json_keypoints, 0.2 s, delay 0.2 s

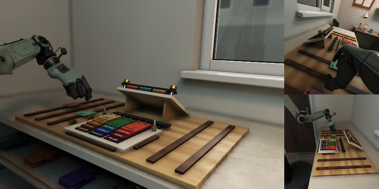R 636 -8 69, 36 -13 -93, -31 -95 1, 35, tips 21 19 135, 20 94 137, 8 52 90, -14 49 79. Camera -167 -533 277, 93 31 -20, 32 -95 3
{"arm": {"points": [593.4, 7.2, 180.4, 644.7, 17.8, 69.0, 627.5, -34.4, 69.7], "thumb": [20.8, 18.9, 135.5], "index": [20.4, 93.6, 136.6], "middle": [8.0, 52.2, 89.6], "ring": [-13.8, 48.6, 79.4]}}

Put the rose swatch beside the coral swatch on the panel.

{"arm": {"points": [637.2, 77.5, 177.0, 688.5, 89.2, 65.7, 671.4, 36.9, 65.9], "thumb": [20.8, 18.9, 135.2], "index": [20.1, 93.5, 136.6], "middle": [8.0, 52.1, 89.6], "ring": [-13.8, 48.4, 79.1]}}
